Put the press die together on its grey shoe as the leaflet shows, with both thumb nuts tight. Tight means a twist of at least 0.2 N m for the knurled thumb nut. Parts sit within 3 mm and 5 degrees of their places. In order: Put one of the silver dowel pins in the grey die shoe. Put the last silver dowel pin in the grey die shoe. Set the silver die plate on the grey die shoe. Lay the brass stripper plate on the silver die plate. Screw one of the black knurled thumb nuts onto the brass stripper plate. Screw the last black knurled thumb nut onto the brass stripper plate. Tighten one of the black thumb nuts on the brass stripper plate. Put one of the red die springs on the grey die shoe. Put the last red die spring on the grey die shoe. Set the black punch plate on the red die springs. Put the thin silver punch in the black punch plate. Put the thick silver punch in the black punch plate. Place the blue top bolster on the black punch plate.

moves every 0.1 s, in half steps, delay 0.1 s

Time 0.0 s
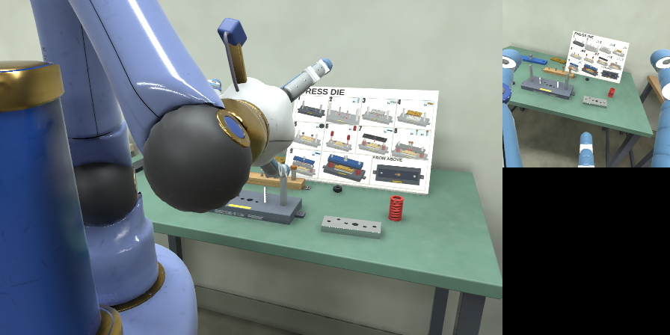C520 R504527376526507596590534473142t500418647i571541647m429541647e449477371

hold
R500494500
R500482500e500482500
R500466500e501464498
R500454500e500454500
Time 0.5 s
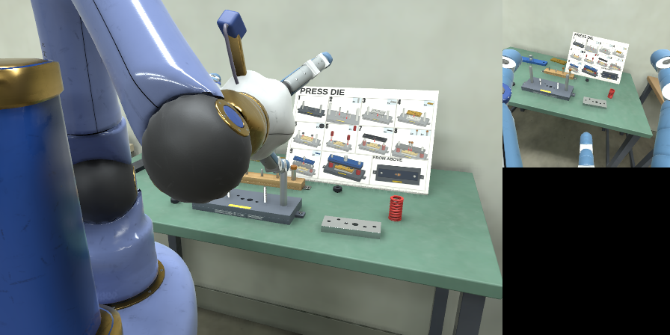C520 R504523376526507596590534473142t500418647i571541647m429541647e449473371

R500444500e498454506
R500448500e498456506
R500458500e500458500
R500462500e501458498
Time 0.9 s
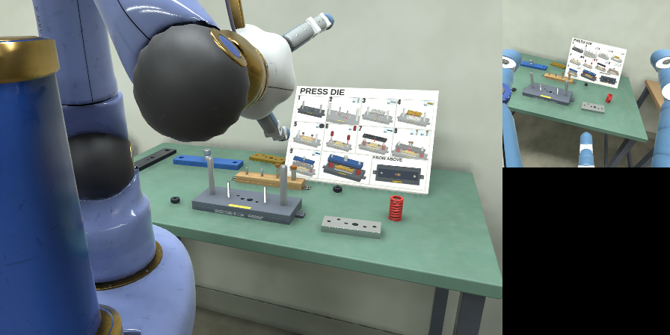C520 R504514376526507596590533473142t500418647i571541647m429541647e449466372

R500460500e501458498
R502464501e501458496
R502478501e500470493
hold
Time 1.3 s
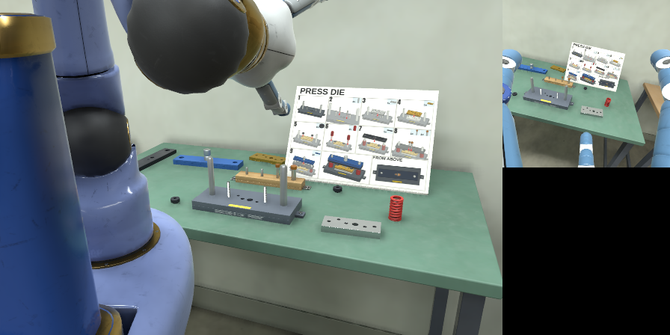C520 R504506376526507596590533473142t500418647i571541647m429541647e449457372

hold
hold
hold
hold
B502501500
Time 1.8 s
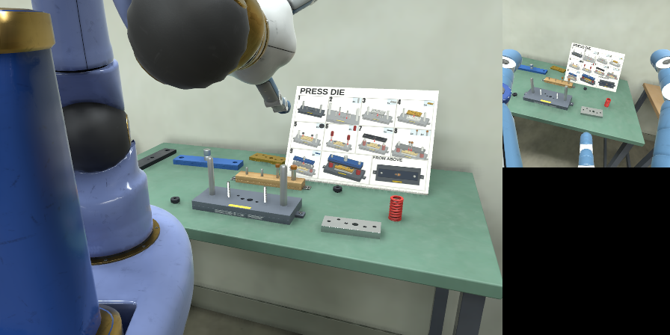C520 R504506376526507596590534473142t500418647i571541647m429541647e449456371

B508502500
B516505500
R499500504 B524508500
B531510501
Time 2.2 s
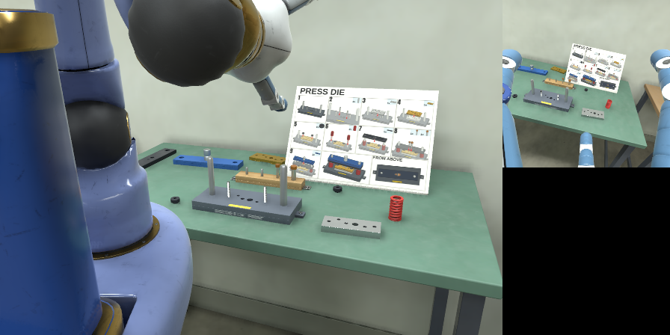C520 R503506381526507596590534473142t500418647i571541647m429541647e448456374

B537511501
B542513500
B547515500
B550516501
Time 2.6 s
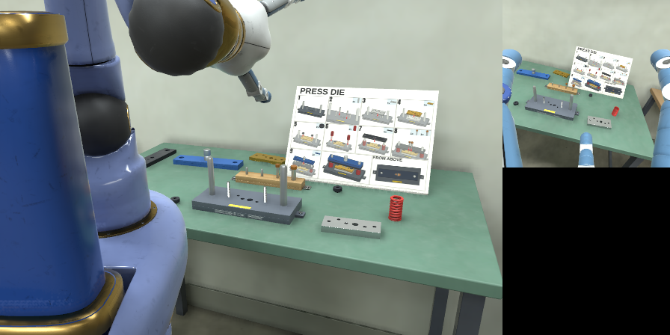C520 R499506398526507596590534473142t500418647i571541647m429541647e444456390

B553516501
B554517501
B553517500
B550516500
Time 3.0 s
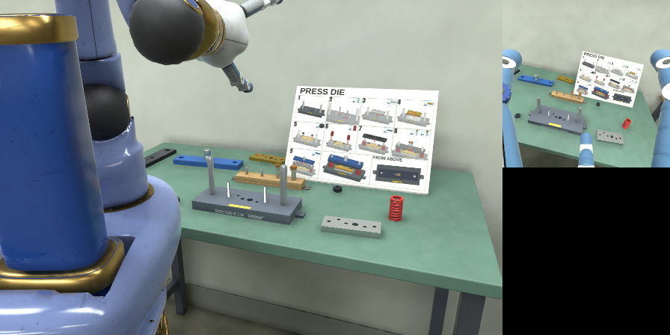C520 R492506421525507596590534474142t500418647i571541647m429541647e437456412

B548515501
B544513501
B538511500
B531510500
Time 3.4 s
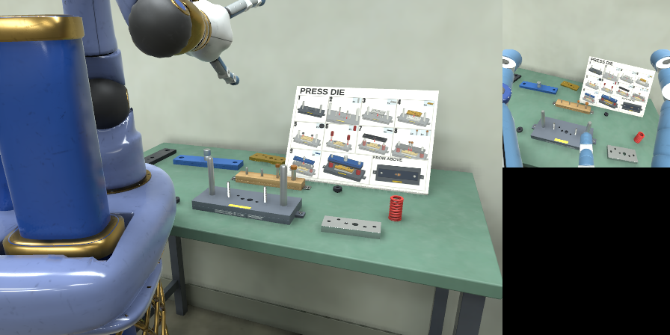C520 R486506441525507596591533474142t500418647i571541647m429541647e432456433

B524508500
B516505500
B508502500
hold
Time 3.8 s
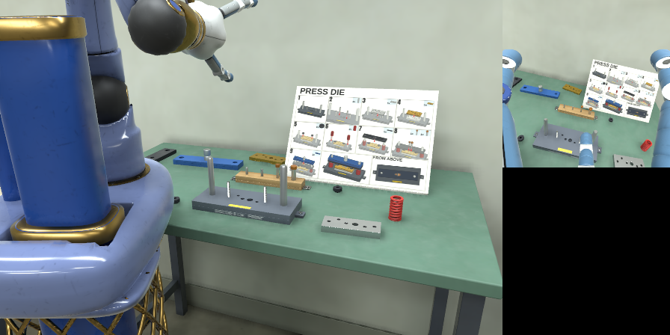C520 R484506450525507596590534474142t500418647i571541647m429541647e429456443

hold
hold
hold
R503506507497498505500t500504500i497498500m503498500
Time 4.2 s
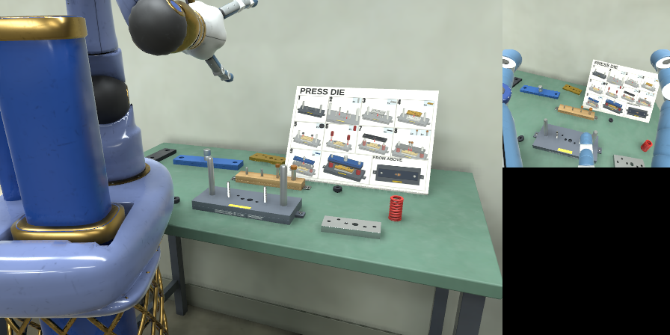C520 R484506450525507596590534474142t500418647i571541647m429541647e429456444

R505512513496496509500t500509500i492495500m508495500
R504510512t500512500i490494500m510494500
Rt500510500i491495500m509495500
Rt500507500i491495500m509495500
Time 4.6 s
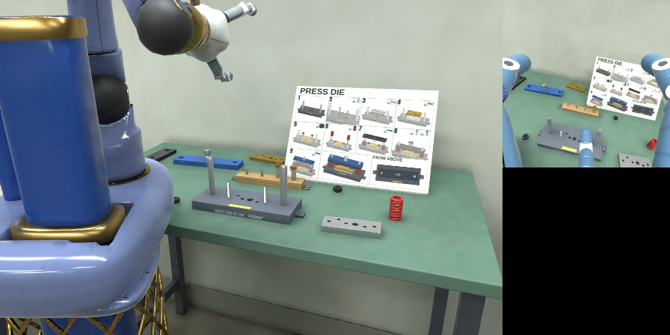C520 R485508452523510597590537475122t500431647i560535647m440535647e429456444

Rt500505500i491495500m509495500
Rt500505500i491495500m509495500
R501500503499500502500t500506500i491495500m509495500
R503504507497498505500t500507500i491495500m509495500
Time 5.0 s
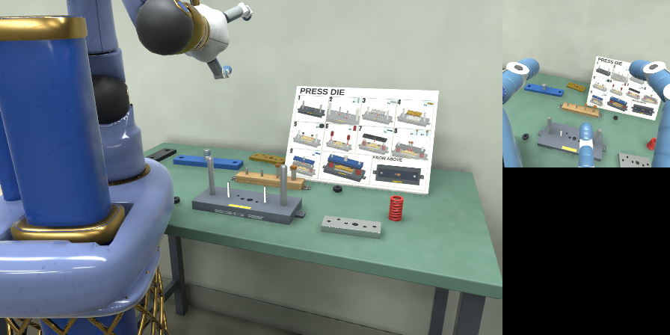C520 R485508452523510597589537475101t500438647i549528647m451528647e429456445

R506512516495494511500t500508500i491495500m509495500
R506522526491492516500t500508500i490494500m510494500
R508532535487490523500t500508500i490494500m510494500
R507540546483488527500t500508500i489494500m511494500
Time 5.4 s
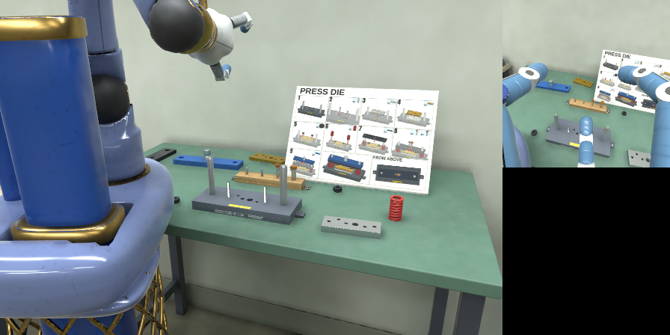C520 R485511456518517597587544477080t500447647i540523647m460523647e430455445

R507548553478486531500t500508500i489494500m511494500e515496527
R505556557472486534500t500511499i489494499m511494499
R502562560465486537500t500512499i489494499m511494499
R497566561459486535500t500512500i495497500m505497500
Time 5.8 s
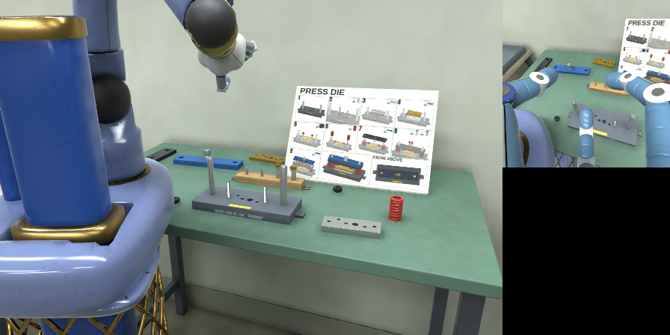C520 R486525469499539592575561475049t500461646i525515647m475515647e433455451

R492570560454486531500t500512500i496497500m504497500
R490570556449488528500t500512500
R489568551445490523500t500504499i492495498m508495498
R490564549444490515500t500513494i480489490m520489490
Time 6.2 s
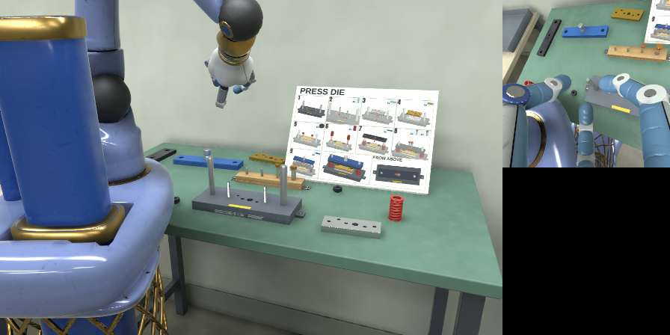C520 R484539479482563575566565461034t500474646i521512647m479512647e433454456

R495560545443492505500t500502499i498499499m502499499
R501552544447494495500t500509497i493496496m507496496
R505544545451496486500t500496503i511506505m489506505
R511534547457496478500t500496503i509505504m491505504e470496523
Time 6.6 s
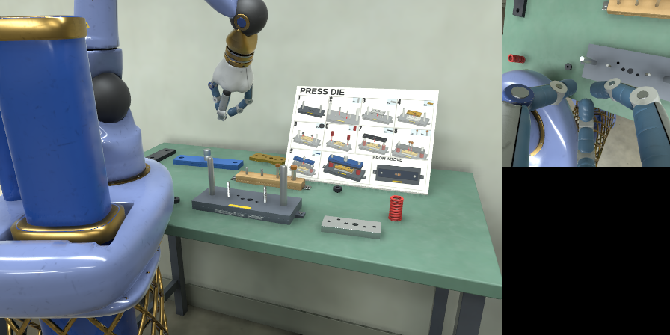C520 R484553489478589540568543441015t500481644i512507643m488507643e429453465

R514524551463496472500e468498512
R519520564468494466500e467498506
R519512581475494459500e466498501
R512498581488494460500e469498496
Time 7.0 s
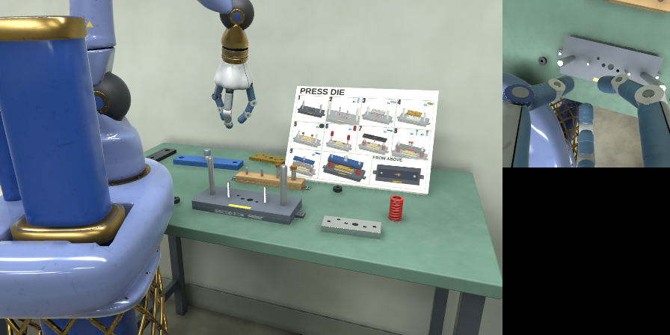C520 R488558501498598520577514437031t500476647i521512647m479512647e424453466

R507490578498494464500e472500491
R501486579504494469500e478500490
R494484579509492472500e482500487
R489482575513492475500e485500487
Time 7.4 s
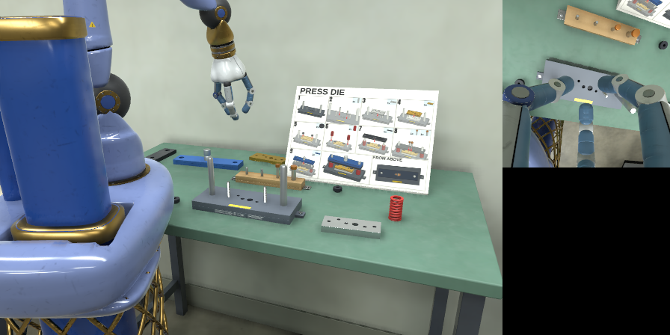C520 R489555518520596521581496441032t500476647i521512647m479512647e419453465

R485482570513492477500e487500486
R483482559514492483500e492500487
R483484549512492489500e494500488
R485488536510494492500e496502492
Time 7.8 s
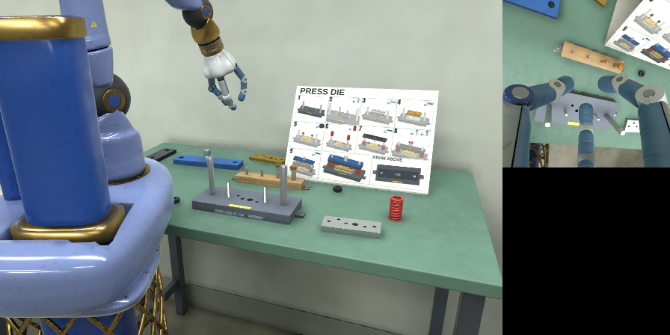C520 R486552530530591530583491444032t500476647i521512647m479512647e418453463

R490492525506496495500
R494496513504498498500
hold
hold
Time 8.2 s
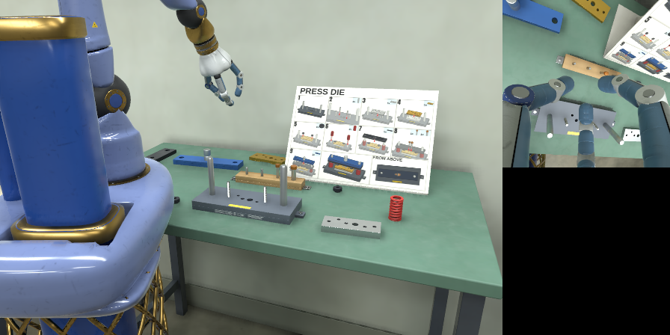C520 R484550534532588534584491446032t500476647i521512647m479512647e417453462

hold
R507522507498500503500
R517548514493500507500
R525574520485500514500
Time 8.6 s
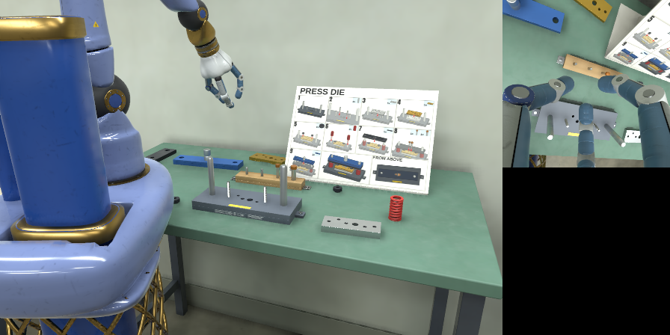C520 R486555536529590532584492446032t500476647i521512647m479512647e422453466

R525588520480500518500
R524596519477500518500
R522598518476500520500
R519598518478500521500
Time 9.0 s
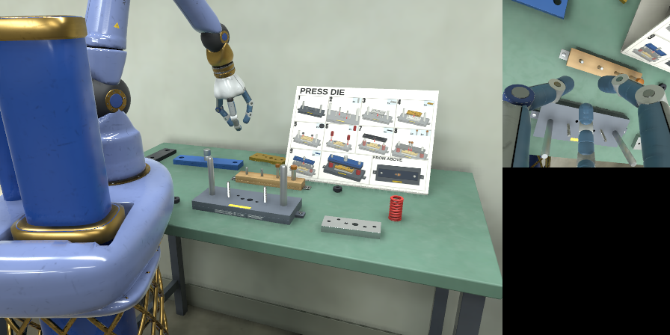C520 R490575539516597517585495447032t500476647i521512647m479512647e440458486

R519596518479500520500
R519590515480500518500
R515582513484500516500
R509564508490500510500
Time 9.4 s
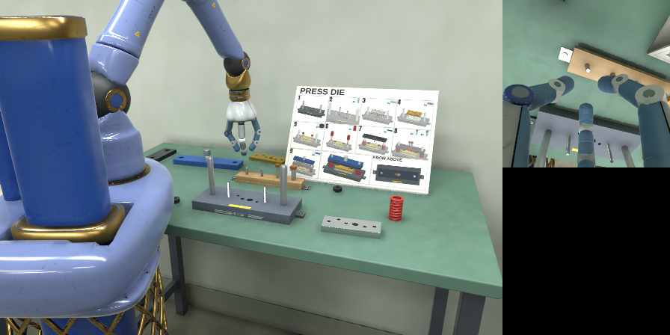C520 R493593542503600503585499448032t500476647i521512647m479512647e452467500

R505544503495500504500
R502520501
R500506500
hold
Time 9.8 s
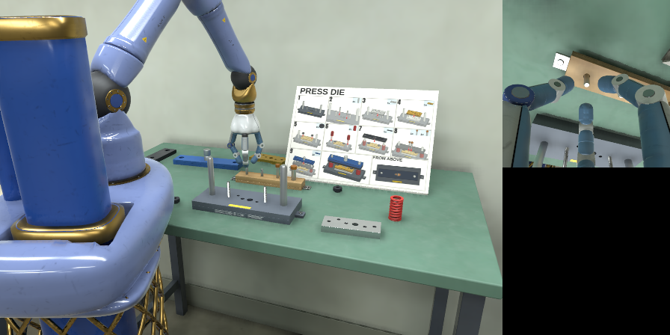C520 R494601543500600499585500447032t500476647i521512647m479512647e458475507

hold
R502512501500498500500t500505500i496498500m504498500
R502524501
R502526501t500505500i495498500m505498500
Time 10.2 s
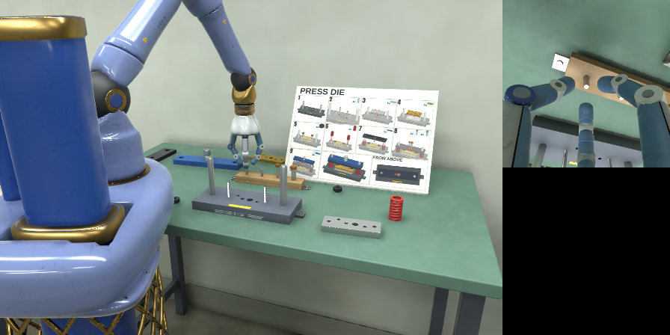C520 R494603543500600499586499448027t500478647i519511647m481511647e459475508

R500520500t500505500i495498500m505497500
R500512500t500505500i495497500m504497500
Rt500505500i495497500m505497500
Rt500505500i495497500m505497500
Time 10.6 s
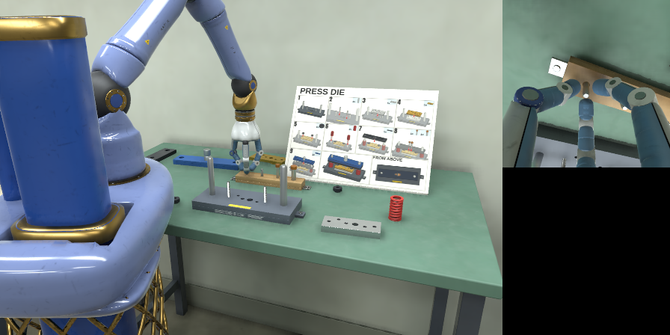C520 R495607543500600499586499448013t500486647i513508647m487507647e460478510

Rt500505500i495497500m505497500
Rt500505500i495497500m505497500
Rt500505500i495497500m505497500
Rt500503498i495497497m505497497
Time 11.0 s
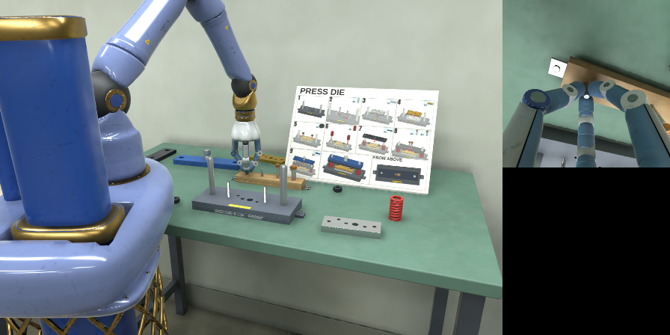C520 R495607543500600499586499448005t500490647i509506648m491505648e460478510

Rt500508495i489494492m511494492
Rt500512492i484490488m516491488
Rt500513493i484491489m517491489
R500496500
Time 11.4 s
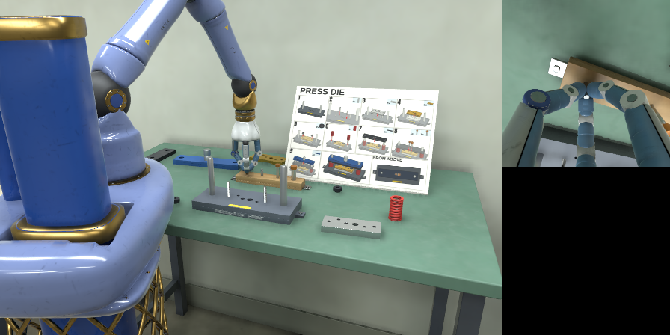C520 R495607543500600499586499448002t500491646i508505646m492504646e460478510

R499476497m516491490
R498456489
R492452458499500502500
R490458427
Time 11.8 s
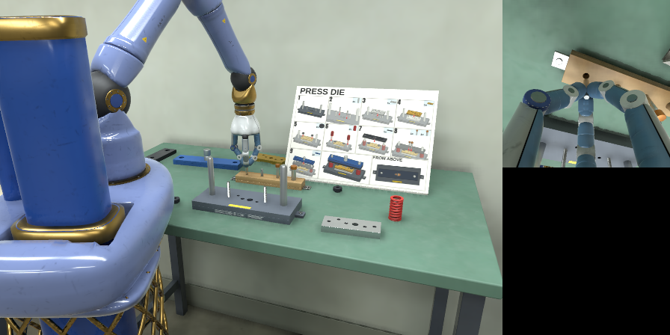C520 R494601541500600499586499448002t500491646i508505646m492504646e458475507

R487468406
R485480399
R484492397
R486500398e496478446
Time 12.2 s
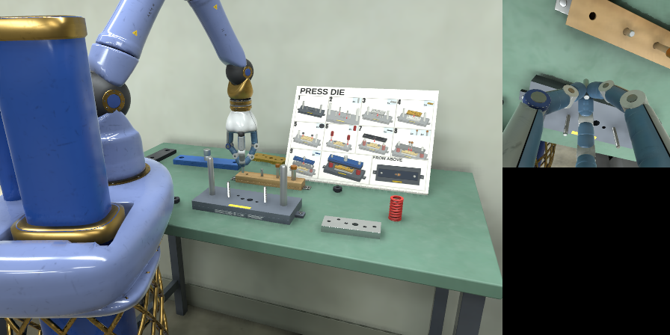C520 R492595522500600500586500448002t500491646i508505646m492504646e454466495

R487510406
R488520419
R491528445
R497530473
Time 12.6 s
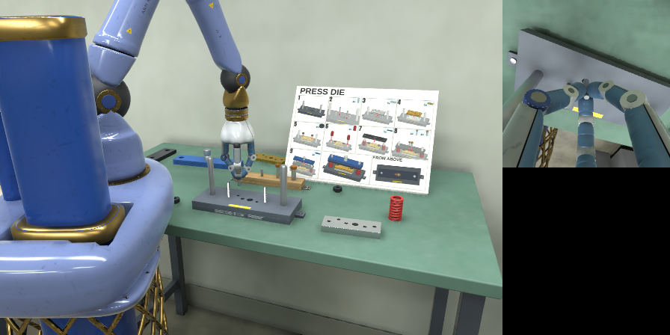C520 R489598502500600500586500448002t500491646i508505646m492504646e456463485

R498520492
hold
Rt500507496i489494493m511494493
Rt500508496i488493493m513494492
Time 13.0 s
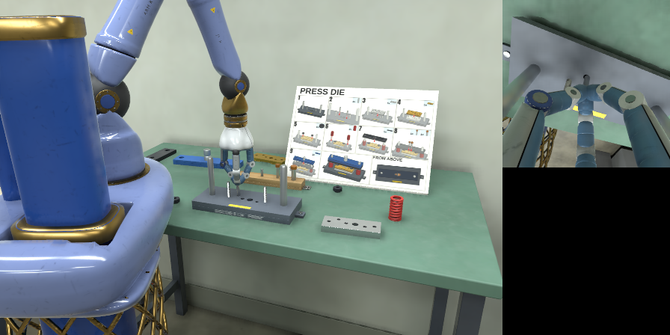C520 R489600501500600499586500448000t500494644i505503644m494502645e457464486

Rt500509495i488492492m514493491
hold
R503508499499502502500
R504512501497502505500
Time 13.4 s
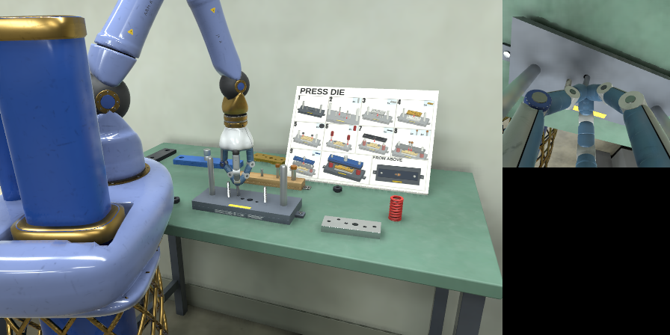C520 R489600501499600499586500448000t500494645i505504645m494503645e457464486

R504516501497500508500
R503500499500500500500
R503498499499500497500
Ri487492491
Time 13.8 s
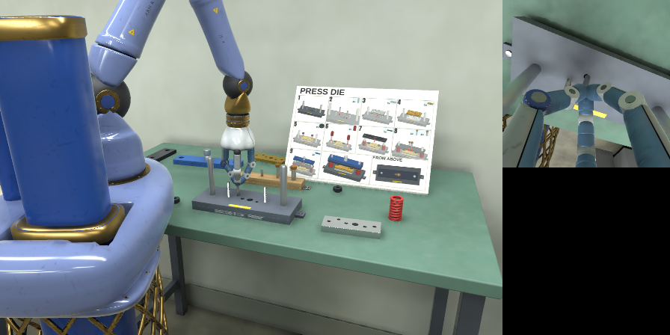C520 R489600501497600498585501448000t500493645i505504645m494503645e458465486

hold
hold
hold
R503504499499500504500i487492491
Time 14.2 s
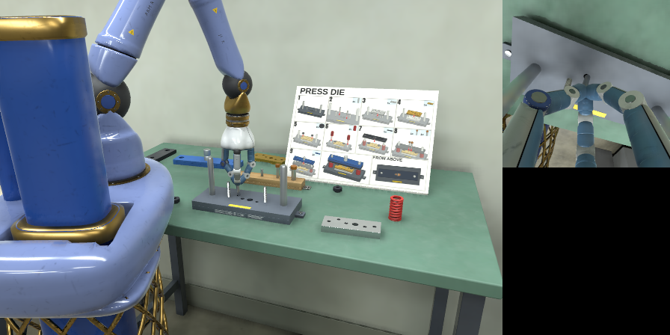C520 R489600501497600498585501448000t500493645i505503645m494502645e458465486

R503506499t500504498i494496496m507497496
R502506501501500503500t500496502i499499502m503500501
R502506501
Ri499499500m502500500
